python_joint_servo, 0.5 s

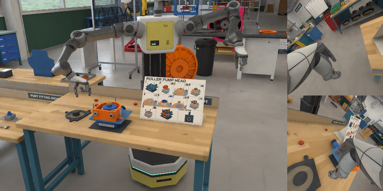R joints 11 85 -42 64 -45 78 53, 407 -607 1025, 1 0 -100, -1 100 0, 43, tips 12 10 134, 16 91 135, 6 47 80, -11 44 71. L joints 4 112 -36 131 40 -29 73, 486 476 1160, 0 -1 -100, -100 0 0, 24, tips 14 -23 134, 16 -79 135, 7 -47 80, -11 -44 72. Torso joints 918. Base. Camera 2111 -485 1638, -92 16 -35, 18 98 -2
right.servo_j([0.196, 1.486, -0.740, 1.123, -0.783, 1.369, 0.930])
right.gripper.move(0.043)
right.move_thumb(0.012, 0.010, 0.134)
right.move_index(0.016, 0.091, 0.135)
right.move_middle(0.006, 0.047, 0.080)
right.move_ring(-0.011, 0.044, 0.071)
left.servo_j([0.064, 1.946, -0.626, 2.289, 0.690, -0.498, 1.276])
left.gripper.move(0.024)
left.move_thumb(0.014, -0.023, 0.134)
left.move_index(0.016, -0.079, 0.135)
left.move_middle(0.007, -0.047, 0.080)
left.move_ring(-0.011, -0.044, 0.072)
torso.move(0.918)
base.move(0.000, 0.000, 0.000)

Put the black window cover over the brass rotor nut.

right.servo_j([0.251, 1.334, -0.853, 0.751, -0.925, 1.563, 0.468])
right.move_thumb(0.012, 0.011, 0.134)
right.move_index(0.016, 0.092, 0.135)
left.servo_j([0.064, 1.944, -0.625, 2.289, 0.693, -0.501, 1.273])
left.move_thumb(0.014, -0.023, 0.135)
left.move_index(0.017, -0.079, 0.135)
left.move_middle(0.007, -0.047, 0.081)
